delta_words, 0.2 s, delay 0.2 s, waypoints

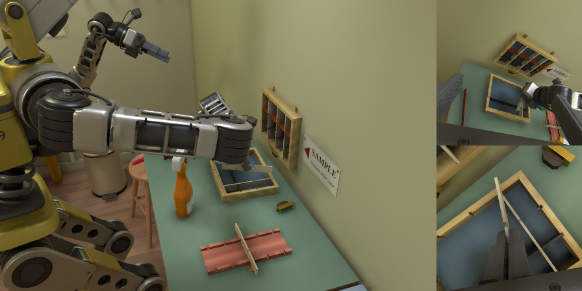R 63 599 856, 44 90 -8, -18 0 -98, 2. L -175 333 1071, 88 46 -10, 12 -41 -90, 110. Base. Camera 666, -2 52 85, 100 3 0

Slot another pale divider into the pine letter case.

R left 17 down 9 away 66 ccw 17 close 2 L right 0 B500500500
